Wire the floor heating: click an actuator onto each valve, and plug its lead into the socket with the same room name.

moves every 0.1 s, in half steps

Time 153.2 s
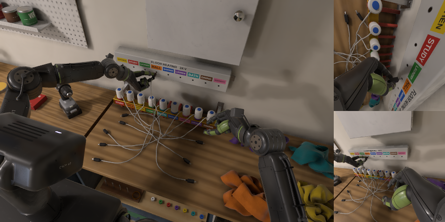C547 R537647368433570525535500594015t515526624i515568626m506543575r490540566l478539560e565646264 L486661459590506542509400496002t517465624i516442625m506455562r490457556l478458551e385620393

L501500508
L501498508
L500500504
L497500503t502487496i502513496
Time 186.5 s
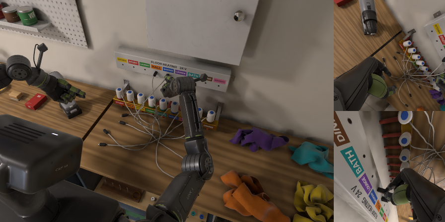C547 R504664453459507591509600496000t514538624i516553626m506543571r490540563l479539556e528670345 L419647412589544493534422447016t515475624i515432625m507456574r490460566l479461559e323625363

Rm500500497l500501498
Rm500500497r500501498
hold
hold
hold
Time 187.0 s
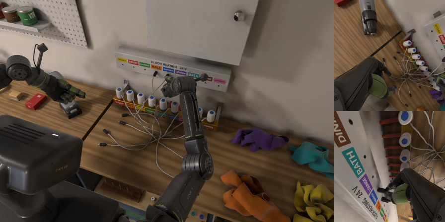C547 R504664453459507591509600496000t514540624i516555626m506543567r490541560l479540554e527670345 L419647412589544493534422447016t515475625i515432625m507456574r490460566l479461559e323625363

R503496507t502505498i502490497m500500501r500501501l500500501 L516506496503504501500
R502498499t502497499i501499499m500500503r500500502l500500502 L534514487507506502500
R502498499t501489500i499510499m500500506r500499504e507500495 L557524475511508502500
R504494499t501487500i499514499m500500506r500499505l500500502 L576530459514512503500
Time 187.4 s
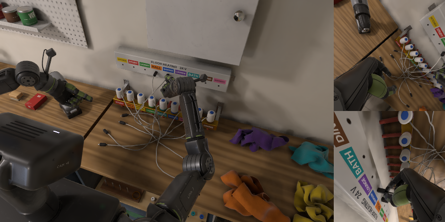C547 R504664453459507591509600497003t515533624i516559626m506543572r491540563l478540556e528670345 L428651409588546491533426441016t515475625i515432625m507456574r490460566l479461559e325624365

R508494486t500488500i498515499m500500502r500499503l500500502 L587536448518514504500
R509494471t500494500m500500501r499500502 L592536444520516503500e558454536
R514492452i499502500l501499502 L594536444520518503500e572448539
R517492436500498500500l500500501 L594538444520516503500
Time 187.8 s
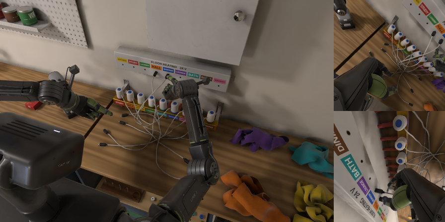C547 R506663446459506591509600497017t515525624i515569625m506543574r490540566l479539559e532672341 L448660398586550488527437427016t515475625i515432625m507456574r490460566l479461559e337614373

R507490421499494496500t500501500l500500501 L595542446518516504500
R494488408497492493500i500499500l500500501e527528462 L596540447518516504500
R482484400498490490500e512536470 L594542448521518505500e618506559
R481480396498486488500e505534474 L591546447523518504500e614558571
